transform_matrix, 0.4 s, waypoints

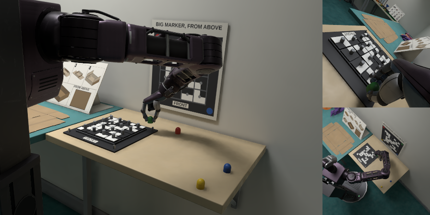R 481 -212 63, -1 0 -100, 15 99 0, 15, tips 13 26 104, 20 52 105, 5 54 105, -8 35 48, -18 35 43. Base. Camera -483 -465 404, 94 21 -28, 23 -97 6
matrix: -0.989 0.145 -0.006 0.481 0.145 0.989 0.004 -0.212 0.006 0.003 -1.000 0.063; gripper: 0.015; thumb: 0.013 0.026 0.104; index: 0.020 0.052 0.105; middle: 0.005 0.054 0.105; ring: -0.008 0.035 0.048; little: -0.018 0.035 0.043
base: 0.000 0.000 0.000

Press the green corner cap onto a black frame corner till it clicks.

matrix: -0.969 0.245 0.008 0.509 0.245 0.969 0.003 -0.215 -0.007 0.005 -1.000 0.043; gripper: 0.000; thumb: 0.013 0.033 0.103; index: 0.019 0.049 0.104; middle: 0.005 0.050 0.104; ring: -0.008 0.036 0.047
